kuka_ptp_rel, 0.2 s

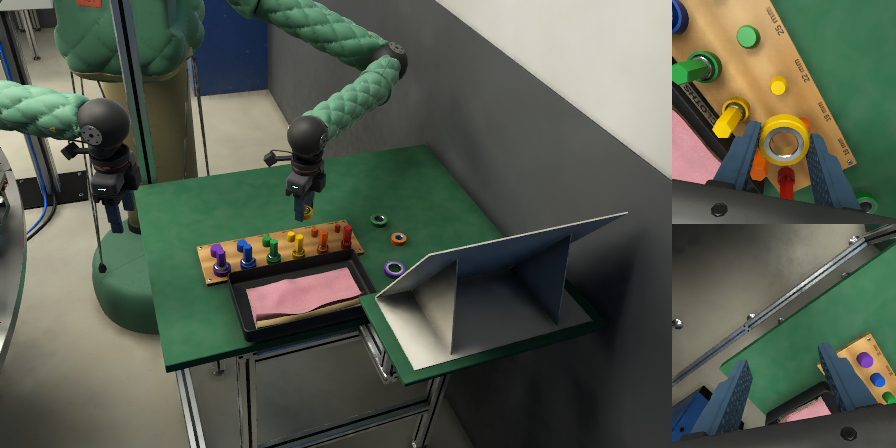R joints 86 15 -90 90 86 -89 -8, 776 136 1012, 0 0 -100, -99 12 0, 59. L joints 13 68 -20 117 68 -95 95, 600 503 889, 0 0 -100, -89 46 0, 41. Torso joints 726. Base. Camera 1693 437 1771, -76 10 -64, 7 99 7

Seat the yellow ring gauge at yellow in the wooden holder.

L: PTP_REL {A1 0.47, A2 -1.59, A3 -1.33, A4 0.56, A5 -1.53, A6 -0.37, A7 0.54}
L: GRIP(30.9)
